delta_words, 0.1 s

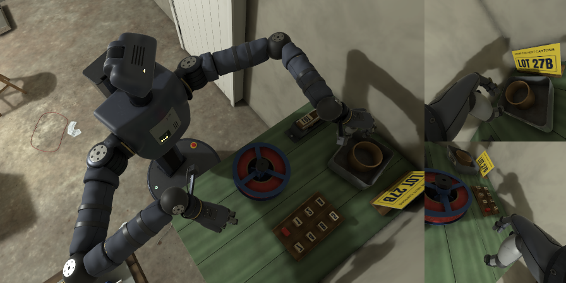R -53 847 115, 0 100 0, 97 0 -26, 62, tips 15 8 124, 24 85 125, 6 85 125, -10 40 66, -21 39 59. L 449 851 393, 24 97 0, -97 24 -1, 31, tips 15 -24 124, 23 -70 126, 6 -69 125, -10 -40 66, -22 -39 60. Base. Camera 1046, -8 91 41, 100 9 0

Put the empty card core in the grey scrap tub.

done
